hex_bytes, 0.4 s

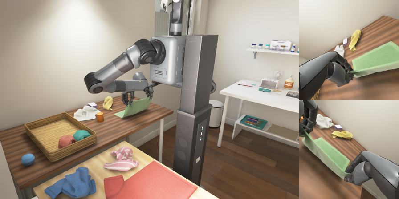R 7 512 1387, 4 100 -5, -77 6 63, 0, tips 15 35 125, 24 50 125, 6 52 125, -13 47 121. L -137 507 1246, 4 100 -2, 88 -5 -47, 0, tips 18 -43 122, 25 -58 125, 6 -56 123, -13 -52 121. Base. Camera 1378, 1 36 93, 100 -2 0

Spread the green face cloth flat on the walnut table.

81672E8407FD7F282FFFF8008008008008008008008008008008008007C98D18338037FE842FFF800800800800800800800800800800800800800800800
